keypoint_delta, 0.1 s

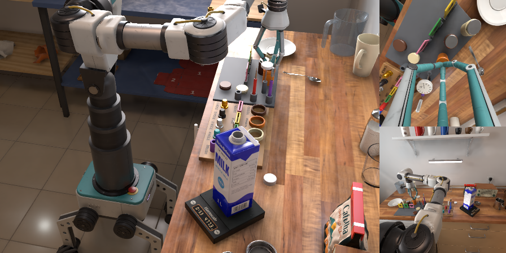R 267 781 1276, 1 100 0, 100 -1 -5, 0, tips 0 -4 198, 4 2 198, -4 2 198. Base. Camera 1770, 0 63 77, 100 0 0

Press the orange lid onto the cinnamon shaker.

R501510501472499500521500498t500515494i480488490m521488490 B500500500
